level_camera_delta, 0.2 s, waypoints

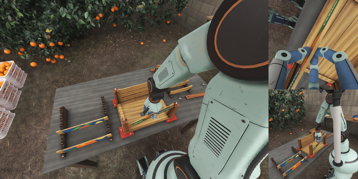R 100 592 275, 0 100 -8, -30 8 95, 2, tips 0 -13 146, 7 5 145, -4 5 145. Base. Head -18 52. Camera 721, 0 79 62, 100 0 0

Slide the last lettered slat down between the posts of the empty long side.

R500532500500500500498t500512494i487492491m513490490 B500500500 E500500
